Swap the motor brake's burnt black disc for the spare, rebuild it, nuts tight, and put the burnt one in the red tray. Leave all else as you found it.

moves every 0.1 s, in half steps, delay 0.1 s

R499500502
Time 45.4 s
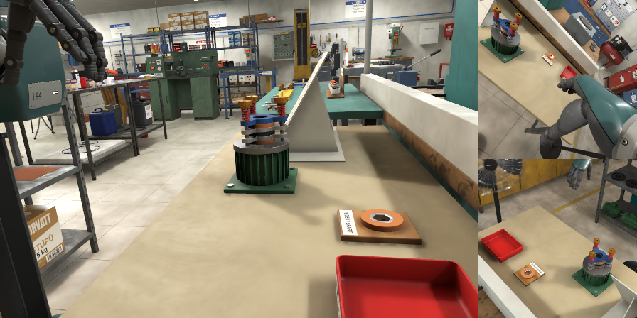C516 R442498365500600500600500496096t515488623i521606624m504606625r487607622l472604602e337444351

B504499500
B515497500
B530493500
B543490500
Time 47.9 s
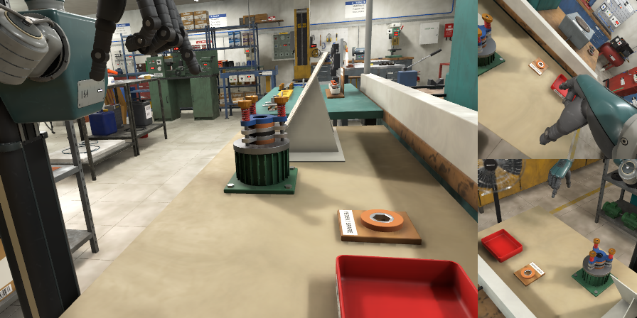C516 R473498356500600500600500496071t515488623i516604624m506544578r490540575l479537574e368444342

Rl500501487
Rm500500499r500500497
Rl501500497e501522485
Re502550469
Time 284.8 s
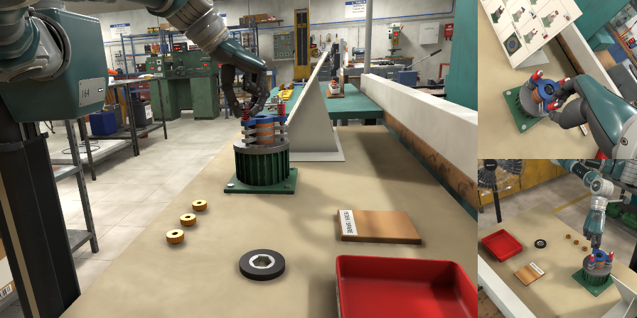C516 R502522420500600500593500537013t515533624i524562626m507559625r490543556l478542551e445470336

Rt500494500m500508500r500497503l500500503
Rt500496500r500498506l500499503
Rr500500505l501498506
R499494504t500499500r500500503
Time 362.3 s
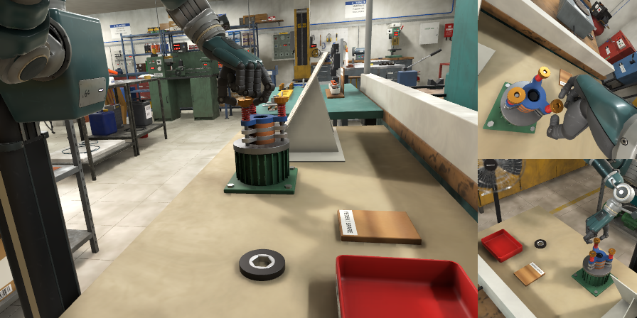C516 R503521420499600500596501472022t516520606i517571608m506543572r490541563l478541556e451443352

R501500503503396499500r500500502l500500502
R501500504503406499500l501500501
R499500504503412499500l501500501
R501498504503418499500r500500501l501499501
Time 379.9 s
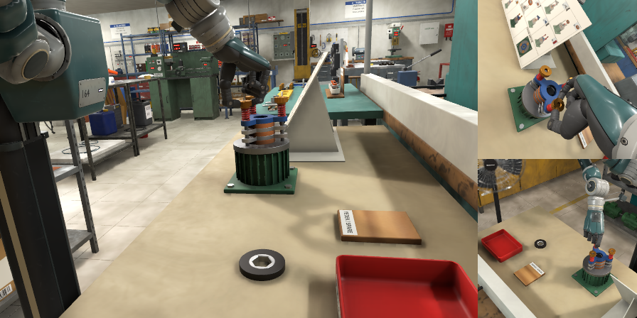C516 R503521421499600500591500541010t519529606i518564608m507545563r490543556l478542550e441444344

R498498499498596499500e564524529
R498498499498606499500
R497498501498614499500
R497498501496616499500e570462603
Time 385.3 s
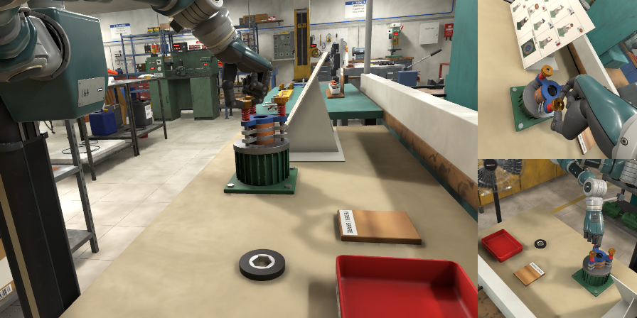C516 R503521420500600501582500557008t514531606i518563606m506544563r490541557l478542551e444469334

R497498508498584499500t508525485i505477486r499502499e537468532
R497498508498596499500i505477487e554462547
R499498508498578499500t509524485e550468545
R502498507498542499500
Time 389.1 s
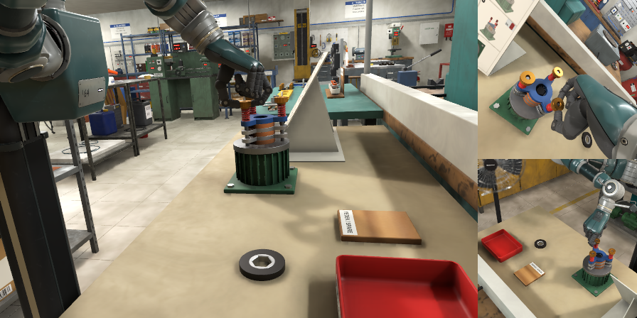C516 R502522420500600501600500493007t512531606i518564606m506544564r490541557l478540552e453463343

Rt510528482i506473483m500501498r500501499l500501499
R500498506498508499500
R501498509498524499500e520484522
R501498509500528500500t510528481r500502499
R501496509
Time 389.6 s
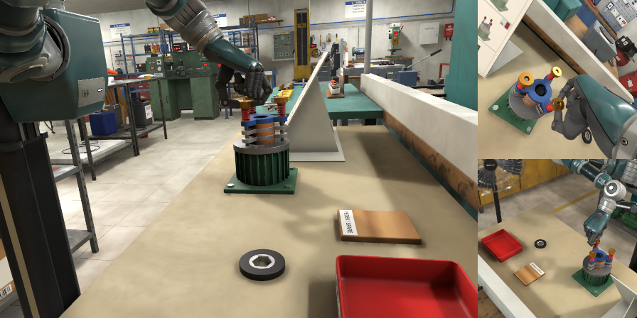C516 R502522420500600500599500483008t512531606i518564607m506545562r490542556l478542551e456461346

hold
hold
R502498507498516499500
R502498507498530499500
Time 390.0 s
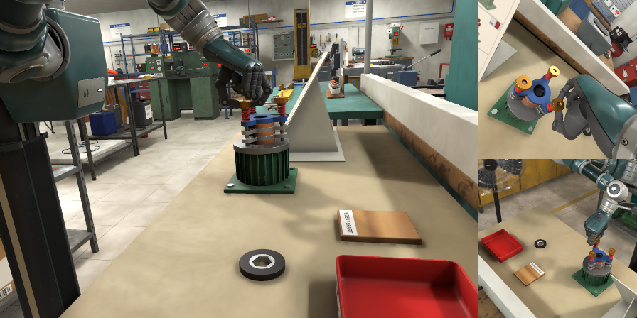C516 R502522420500600501598500479008t511532606i518564607m506545562r490543555l478542550e457461347

R502498507498524499500t512528481
hold
R502498507500504500500
hold
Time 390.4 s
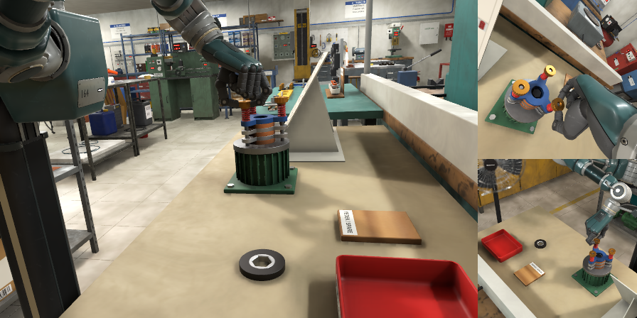C516 R502522420500600500594500466008t512532606i518564607m506545562r490543555l478542550e459460349

hold
R504498508500516500500
R504498508500528500500t513528480i506473483
R504496508498524499500
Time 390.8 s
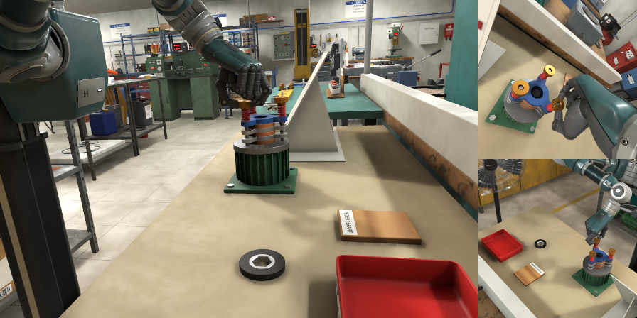C516 R502522420500600501592500460008t512531606i518564607m506545562r490543555l478542550e461460352

hold
hold
R506498508500518500500e509488516
R506498508500530500500
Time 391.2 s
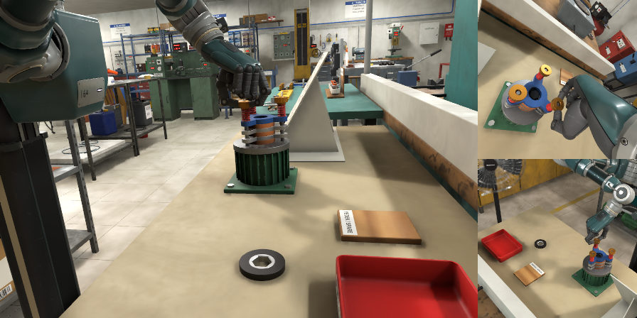C516 R502522420500600500588500453008t514531606i518564607m506545562r490543555l478542550e463459354

R506498508500524500500
hold
hold
R506498508497518501500
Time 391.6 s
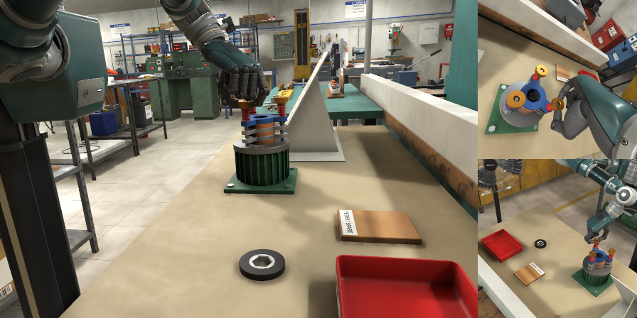C516 R502522420500600501581500442008t514531606i518564607m506545562r490543555l478542550e464458356

R507498509497530501500
R507498509500526500500
Rt507527483i506473482
hold
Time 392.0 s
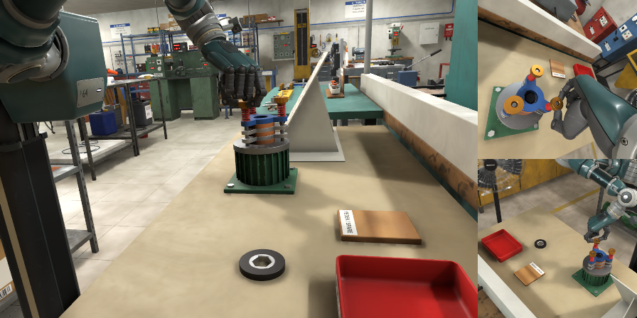C516 R501522420500600500572500431007t514532605i518563607m506545562r490543555l478542550e466458359

hold
R506496506499488502500t508521488i505479488
R505496504499474502500t503508497i501492497
R505496504500452500500t501499500i500499500
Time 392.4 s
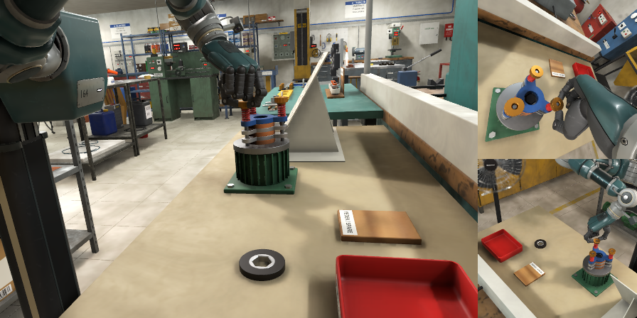C516 R501522420500600500575500434007t511532606i518563607m506545562r490543555l478542550e465458357

R507498505500438500500t500499499i500501499e457510447
R505500504500452500500t500499499i500500499
Rt500499499i500501499
Rt500496499i499504500m500499502r500499501l500499501
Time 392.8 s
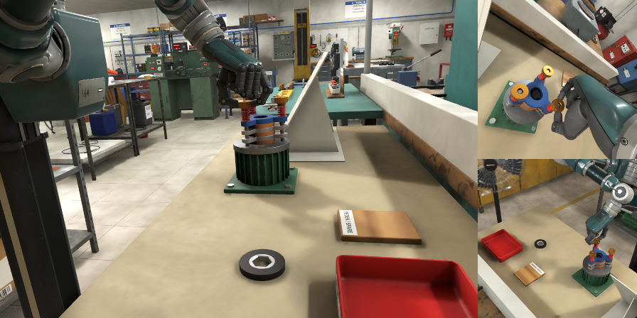C516 R502521421500600500593500462012t511529607i517566607m506545562r490543555l478542550e460459351

Rt503492500i499507500m500499506r500499502l500499503
R498498499t505492500i499505500m500500507r500498506l501498506
R496498501t506496499i500502500m500500506r500499504l500500504
Rt503500499m500500505r500499506l500500502
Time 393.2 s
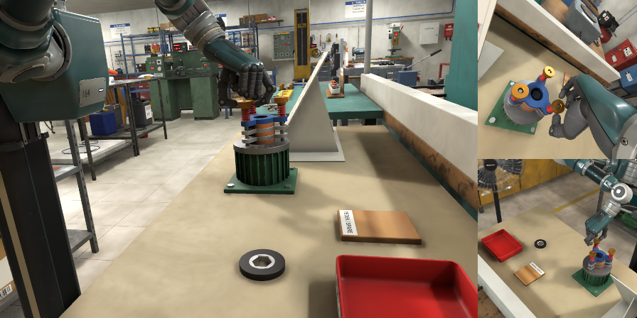C516 R503521420500600500593500462023t515520607i517572607m506544569r490541560l478540555e460459350

Rt501502500m500499504r500499505l500500502
Rt500505500i500497500m500500503r500499505l501499504
R496500501t500507499i501493498m500500501r500500501l501499503
Rt500501500i500499500m500500501r500500501l501499502
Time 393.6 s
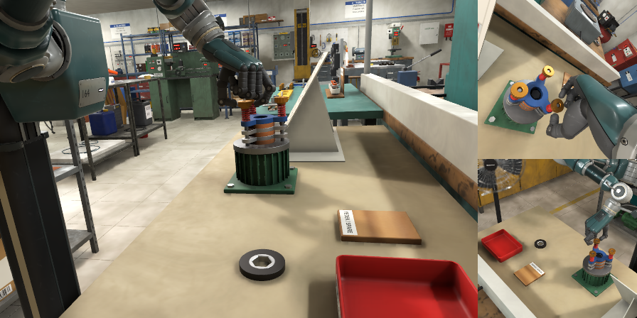C516 R502521420500600500593500462018t517524606i517570607m506544573r490540566l478539558e459459350

Rt500502501i500496501l500500501
hold
Rt500503500i500496500
Rt501503500i501495500
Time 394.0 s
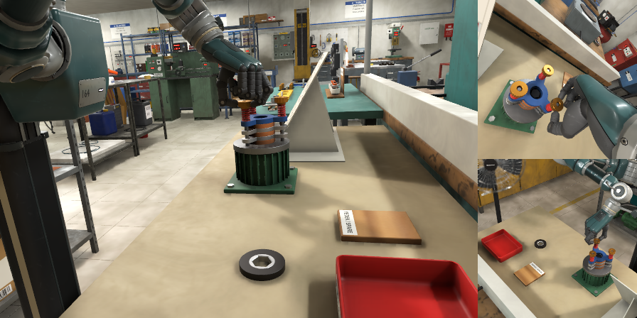C516 R502521420500600500593500462013t517527607i517566608m506543574r490540566l479539560e459459350

Rt501506497i501493497r500500499l500500499
Rt502516493i503484491m500500497r500500497l501500497
Rt503525486i505477484
Rt503526486i505476484m500500497r500500497l501501497
Rt504528484i506475482m500500497r500500497
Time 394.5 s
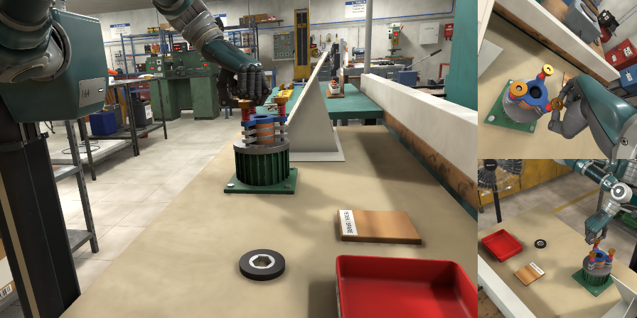C516 R502522420500600500593500462008t517530605i518563607m506544571r491540563l479539557e459459350

R499496504500510500500m500500497l500500498
R500496506500532500500m500500497r500500497l500500498
R500498506498548499500i506474482m500500497l500500498
R501498504498554499500m500500497r499500497l500501498
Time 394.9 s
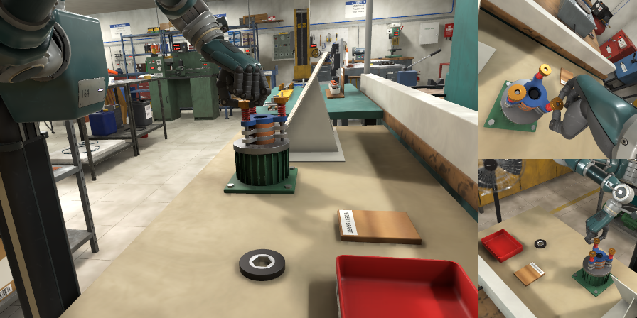C516 R502522420500600500584500446008t514531606i518563607m506544567r491540560l479540554e463459354

R499496504498542499500
R499496502500522500500m500500497r500501498l500501498
R501496504501508498500
Re501492504
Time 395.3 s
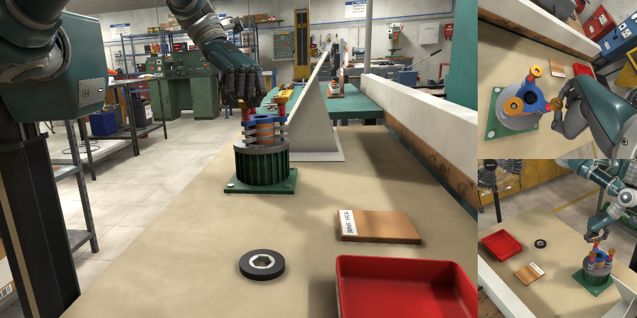C516 R501522419500600500572500431006t513532605i518562606m506544564r490541557l478541552e466458358

Ri506476483m500501499r499501499l500501499
hold
hold
R504496506500488500500t505514493i503486493
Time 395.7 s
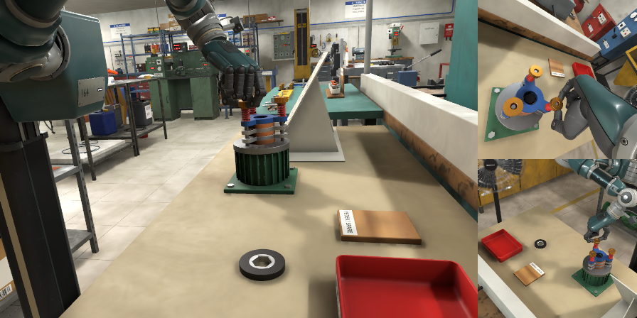C516 R501522420500600500572500430006t513532606i518563606m506545563r490542556l478542551e466457359

R506496506500474500500t500499500i500499500m500499500r501500500l500499500
R506498506500452500500i499500500
R506498506500438500500t499499499i499500499
R503498503500454500500t500499499i500500499
